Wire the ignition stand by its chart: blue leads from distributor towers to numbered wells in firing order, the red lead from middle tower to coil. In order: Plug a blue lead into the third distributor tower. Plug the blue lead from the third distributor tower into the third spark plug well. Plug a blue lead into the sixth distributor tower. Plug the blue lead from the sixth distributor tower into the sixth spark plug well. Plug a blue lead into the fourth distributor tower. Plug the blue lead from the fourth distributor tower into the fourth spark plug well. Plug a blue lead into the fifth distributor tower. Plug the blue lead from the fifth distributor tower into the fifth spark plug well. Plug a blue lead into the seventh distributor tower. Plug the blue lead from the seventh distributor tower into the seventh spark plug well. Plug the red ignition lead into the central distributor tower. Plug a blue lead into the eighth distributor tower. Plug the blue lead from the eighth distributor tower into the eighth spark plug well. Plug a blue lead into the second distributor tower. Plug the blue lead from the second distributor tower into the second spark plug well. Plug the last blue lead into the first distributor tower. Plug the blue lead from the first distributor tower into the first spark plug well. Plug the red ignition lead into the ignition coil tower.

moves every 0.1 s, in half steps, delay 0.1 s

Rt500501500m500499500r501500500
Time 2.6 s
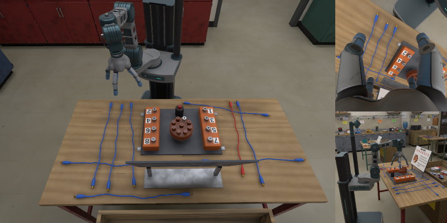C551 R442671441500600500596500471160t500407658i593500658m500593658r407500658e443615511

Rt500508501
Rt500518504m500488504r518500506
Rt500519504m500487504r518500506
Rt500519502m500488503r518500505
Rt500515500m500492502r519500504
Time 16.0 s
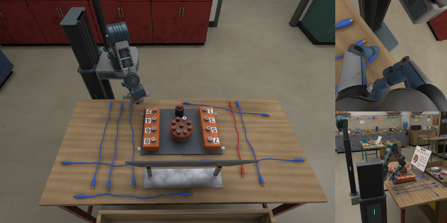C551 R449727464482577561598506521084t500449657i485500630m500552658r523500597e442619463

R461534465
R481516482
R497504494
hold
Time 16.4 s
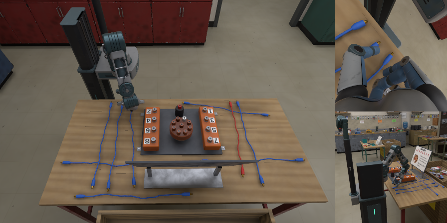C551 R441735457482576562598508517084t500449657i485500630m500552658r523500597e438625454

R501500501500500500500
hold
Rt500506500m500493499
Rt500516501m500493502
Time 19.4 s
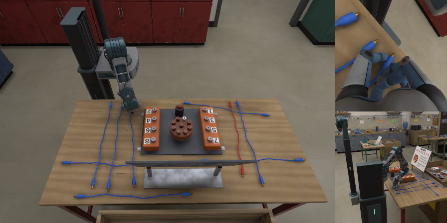C551 R441744461485576563599508513020t500475658i485500630m500514656r523500597e439630450

Rt500517495
Rt500519493m500485491
Rt500520492
Rt500518492
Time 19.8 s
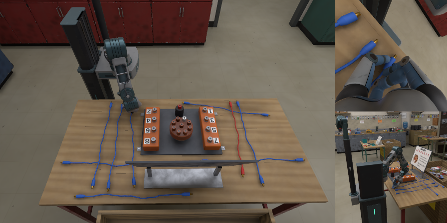C551 R441744461485576563599509513010t500484658i485500630m500513656r523500597e439630450

Rm500484491
hold
hold
R501494501
R501478501
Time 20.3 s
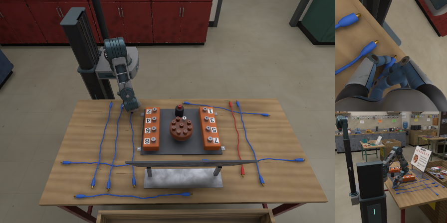C551 R440744461485576563599509513009t500486659i485500630m500514656r523500597e439630450

R503448503499500499500
R503420503499500496500
R501402504497498492500
R503392506496494487500
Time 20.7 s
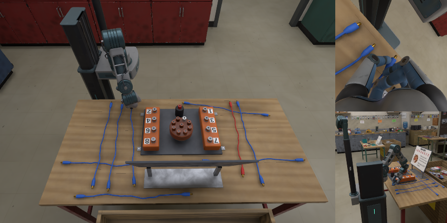C551 R441734461486577562599508513009t500487658i485500630m500516657r523500597e437622457

R501386507493492485500
R501386507491488480500
R500386506487482479500
R501388504484478479500
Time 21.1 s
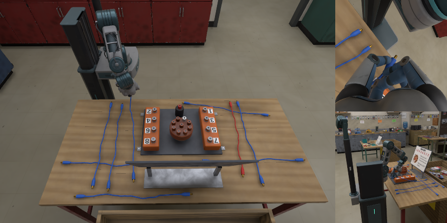C551 R442708462492583554598496520009t500487658i485500630m500516657r523500597e429610477

R501388507480474480500
R501390507479468485500
R500390506476462490500
R501392504472460495500
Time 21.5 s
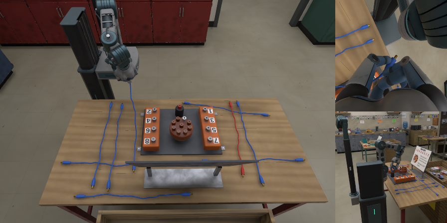C551 R442685463493592538590490541009t500487658i485500630m500516657r523500597e425606500

R503394506472458497500
R504394507470458499500
R507394507469460497500
R509394508465462493500
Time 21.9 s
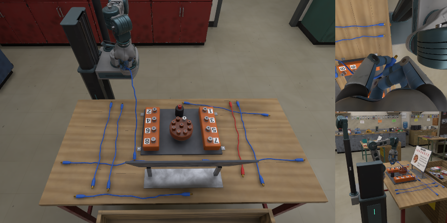C551 R443663463488598514574500567009t500487658i485500630m500516657r523500597e436609519

R513396507462464485500
R518400504460466478500
R525406500459468471500e434526530
R532412495457472466500m500483490
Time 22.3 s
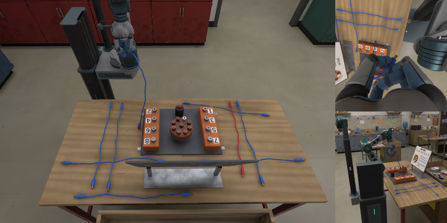C551 R447642463500599484556513582009t500487658i485500630m500516657r523500597e436614534

R540420491461476465500
R547430487469482469500
R549448484480488478500
R547464484489494486500
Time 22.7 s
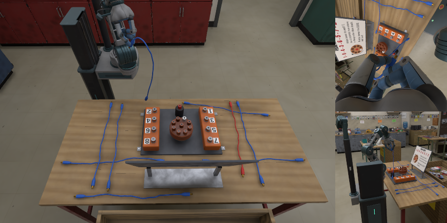C551 R455627461524590463548523585009t500488658i485500630m500517657r523500597e420617534

R530480490
R510492496497498497500
R500500500
hold
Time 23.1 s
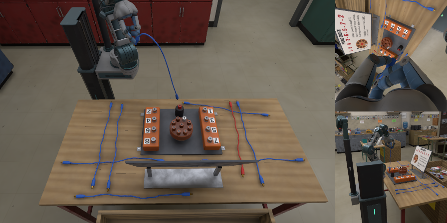C551 R461622458530586459546525585009t500488658i485500630m500517657r523500597e420616531

hold
hold
hold
hold
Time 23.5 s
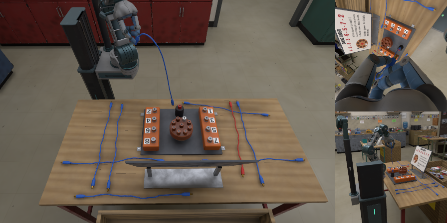C551 R461622458530586459546525585009t500488658i485500630m500517657r523500597e419616532

hold
B504500501
B513500504
B524500507
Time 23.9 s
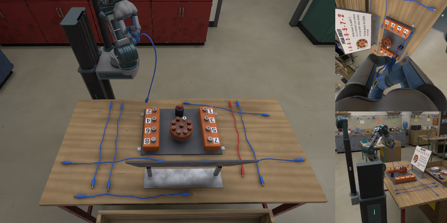C551 R462622459531586459546524585009t500488658i485500630m500517657r523500597e420616532

B535500511
B545501514
B553501516
B559501516
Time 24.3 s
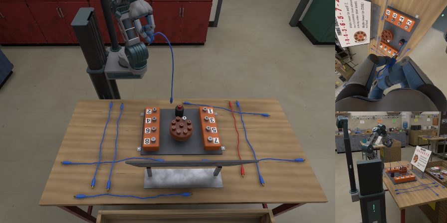C551 R482622461532586460543524587009t500488658i485500630m500517657r523500597e434616532

B563501517
B565501519
B565501519
B562501519
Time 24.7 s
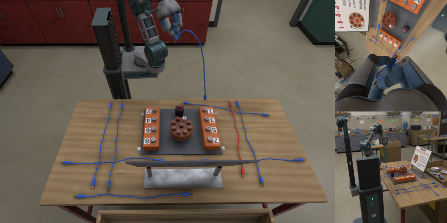C551 R514622466534586462538525589009t500488658i485500630m500517657r523500597e462616535

B558501517
B552501514
B543501512
B533501509
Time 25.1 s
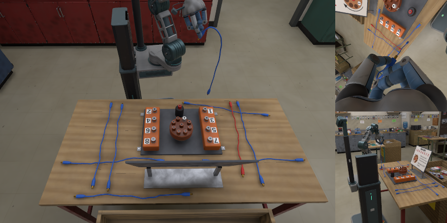C551 R542622472536586463534525591009t500488658i485500630m500517657r523500597e488616538

B523500505
B511500501
B506500499
B512500497
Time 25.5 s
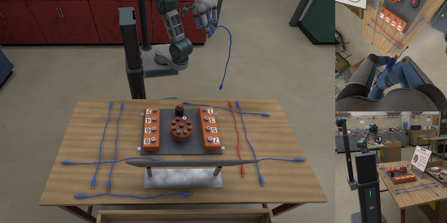C551 R552622475536586464532525591010t500488658i485500630m500517657r523500597e498616540

B524500494
R510502501500500500500 B535500490
B544500487
B552499484
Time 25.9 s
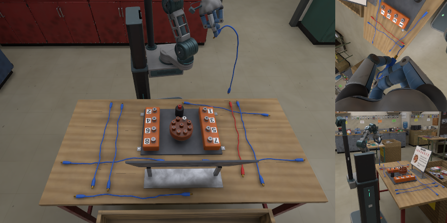C551 R560622475536586463534524591010t500488658i485500630m500517657r523500597e507616541

B558499482
R503500500 B563499482
B565499483
B565499482
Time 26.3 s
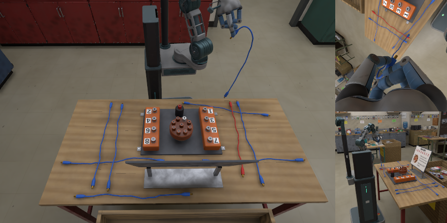C551 R584622474534586461539524589010t500488658i485500630m500517657r523500597e532616543

B562499483
B558499484
B552499486
B544500488
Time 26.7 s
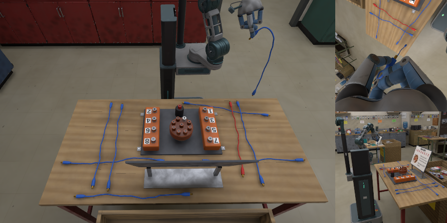C551 R606622472532586460544525587010t500488658i485500630m500517657r523500597e559616544

B534500492
B523500493
B512500496
hold
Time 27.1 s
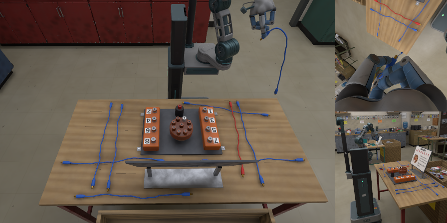C551 R618622471531586459546525585010t500488658i485500630m500517657r523500597e574616543

hold
hold
hold
B500500500
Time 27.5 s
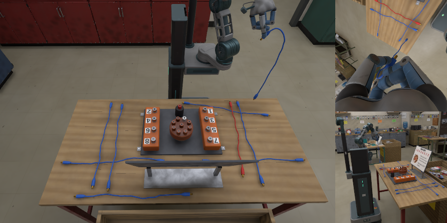C551 R618622471531586459546524585010t500488658i485500630m500517657r523500597e575616543

hold
hold
hold
hold
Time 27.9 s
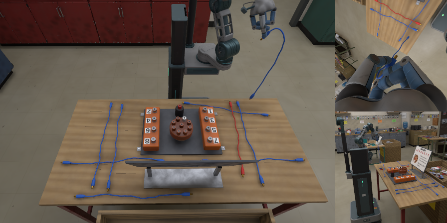C551 R618622471531586459546524585010t500488658i485500630m500517657r523500597e575616543

hold
hold
hold
hold
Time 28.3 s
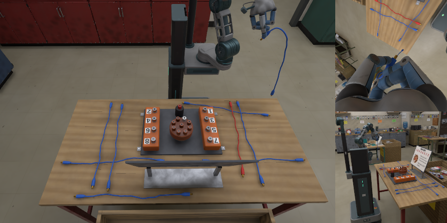C551 R618622471531586459546524585010t500488658i485500630m500517657r523500597e575616543

hold
R494504466
R489510431499502501500
R484518405497504506500
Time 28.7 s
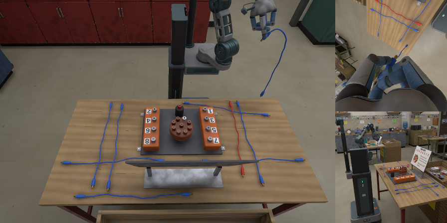C551 R617623466531586459546525585010t500488658i485500630m500517657r523500597e574615542

R482526401494504511500
R478532403492506517500
R471540404489508520500
R469550411486508523500
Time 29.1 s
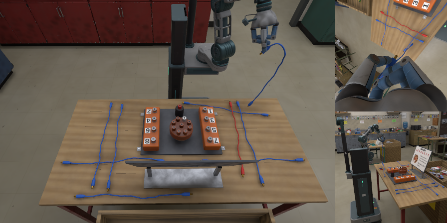C551 R613628448523587456546530583010t500488658i485500630m500517657r523500597e575611531

R464556420486510526500e575492504
R455564431486510526500e562494505
R447570440485510524500
R437572447486508520500
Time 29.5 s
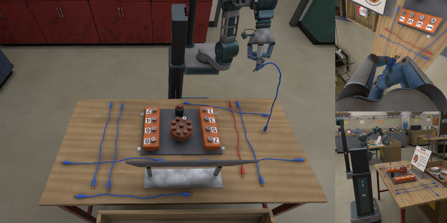C551 R603641429503585448544546577010t500489658i485500630m500517657r523500597e587609530

R433572457487506516500
R428572463487506510500
R423570470489504503500
R419568477489504494500
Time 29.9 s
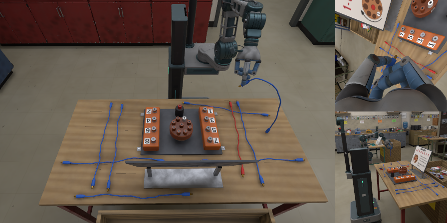C551 R588657420492580441542556571009t500489658i485500630m500517657r523500597e588609530

R415568478490504487500
R412564484491504480500
R409560487493506473500
R405556491493508468500
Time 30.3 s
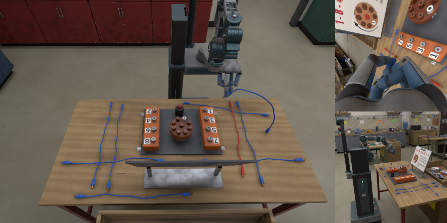C551 R571670416498577436550556566009t500489658i485500630m500517657r523500597e582609528

R405552494494512463500
R404548495495516459500
R405546497498520456500
R405546500498526453500
